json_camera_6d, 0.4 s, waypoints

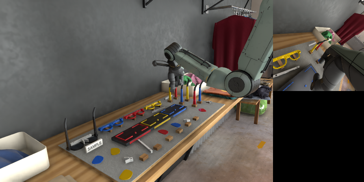R 213 0 1143, 6 96 26, 33 -26 91, 24, tips 22 26 129, 22 85 130, 7 52 90, -14 48 80. Base. Camera 436, -5 -96 -26
{"arm": {"position": [0.213, 0.000, 1.143], "rotation": [-0.942, -0.028, 0.333, 0.328, -0.265, 0.907], "gripper": 0.024, "thumb": [0.022, 0.026, 0.129], "index": [0.022, 0.085, 0.130], "middle": [0.007, 0.052, 0.090], "ring": [-0.014, 0.048, 0.080]}, "base": [0.000, 0.000, 0.000]}

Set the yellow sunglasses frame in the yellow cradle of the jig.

{"arm": {"position": [0.108, 0.060, 1.218], "rotation": [-0.801, -0.112, 0.588, 0.596, -0.242, 0.766], "gripper": 0.022, "thumb": [0.022, 0.027, 0.129], "index": [0.022, 0.085, 0.131], "middle": [0.007, 0.052, 0.090], "ring": [-0.014, 0.048, 0.080]}, "base": [0.000, 0.000, 0.000]}
